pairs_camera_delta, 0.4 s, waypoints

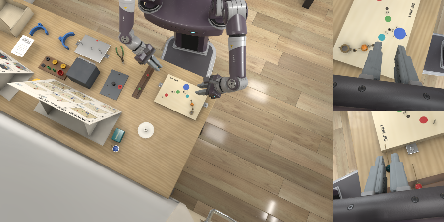R -43 -219 1379, 63 58 51, -55 80 -23, 13. L 157 -101 1292, -58 6 81, 28 -92 28, 25. Base. Camera 2109, -5 -30 -95

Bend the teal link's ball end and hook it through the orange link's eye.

R: position x=+107 y=+72 z=-76 rotation rx=+1.9 ry=-9.0 rz=-7.4 grip=-13 | L: position x=+0 y=+0 z=+0 | base forward=+0 left=+0 turn_left=+0.0
